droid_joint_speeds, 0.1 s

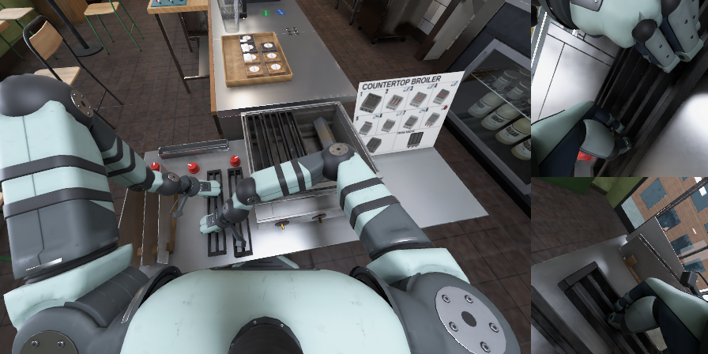R joints 79 -3 75 106 40 21 -96, 265 175 758, 9 1 -100, -17 99 0, 0, tips 13 31 105, 14 45 106, 5 36 61, -8 34 55. L joints 119 19 -12 121 -40 5 -109, 396 193 757, 20 4 -98, -17 99 1, 0, tips 13 -29 104, 14 -43 104, 5 -36 60, -8 -34 53. Torso joints 671. Base. Head 0 60. Camera 121 2 1387, 49 0 -87, 0 -100 0

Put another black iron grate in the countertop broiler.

[-0.01, 0.00, -0.01, 0.02, -0.01, 0.02, 0.00, 1.00, 0.011, 0.045, -0.042, 0.012, -0.038, -0.044, 0.000, 0.000, -0.010, 0.000, 0.000, 0.000, 0.00, 0.00, 0.00, 0.01, 0.00, 0.01, -0.01, 1.00, 0.000, 0.000, 0.000, 0.000, 0.000, 0.000, 0.000, -0.001, -0.018, 0.000, 0.000, 0.000, 0.001, 0.000, 0.000, 0.00, 0.00, 0.00]
